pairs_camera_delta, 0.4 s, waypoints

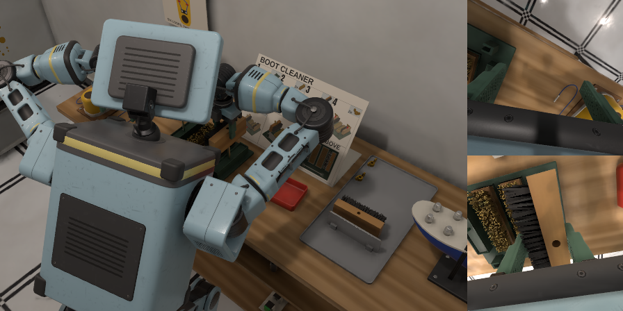R -28 -80 1514, 3 68 74, 75 47 -46, 53. L -379 -140 1546, 3 70 72, -90 -29 31, 110. Base. Camera 1955, -3 -69 -72

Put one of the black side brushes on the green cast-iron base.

R: position x=+1 y=+9 z=+10 rotation rx=-0.1 ry=+0.0 rz=-0.1 grip=-10 | L: position x=+0 y=+0 z=+0
